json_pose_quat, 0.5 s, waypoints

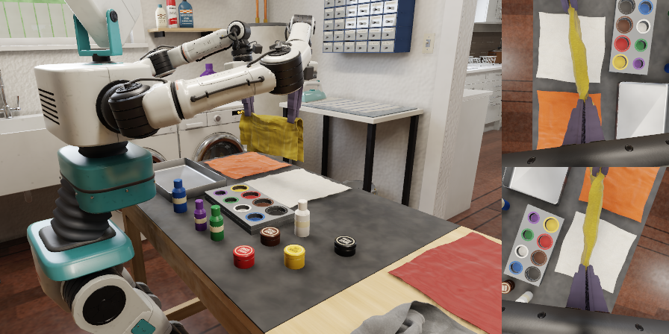R 545 -192 235, -2 11 -99, 99 10 -1, 2. L 525 -9 234, 2 -13 -99, -99 -11 0, 2. Base. Camera -238 -970 448, 59 74 -31, 78 -63 -3
{"right": {"position": [0.545, -0.192, 0.235], "rotation": [0.043, -0.668, -0.742, -0.035], "gripper": 0.002}, "left": {"position": [0.525, -0.009, 0.234], "rotation": [0.044, 0.742, -0.667, 0.052], "gripper": 0.002}, "base": [0.000, 0.000, 0.000]}

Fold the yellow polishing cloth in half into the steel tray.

{"right": {"position": [0.546, -0.190, 0.235], "rotation": [0.042, -0.669, -0.742, -0.034], "gripper": 0.000}, "left": {"position": [0.525, -0.007, 0.235], "rotation": [0.045, 0.742, -0.667, 0.052], "gripper": 0.001}, "base": [0.005, 0.000, -0.028]}
